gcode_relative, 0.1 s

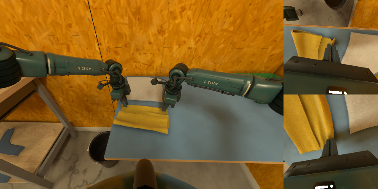R 497 -104 829, 5 13 -99, 98 -18 2, 2. L 521 97 830, 1 -15 -99, 98 -17 3, 4. Base. Camera 114 2 1246, 76 2 -65, 2 -100 0

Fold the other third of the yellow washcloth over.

T1 G91 G1 X-2.7 Y0.4 Z2.7 A0.0 B-1.0 C0.1 S0.0
T2 G91 G1 X-2.1 Y0.3 Z4.2 A-0.2 B-1.1 C-0.2 S1.4
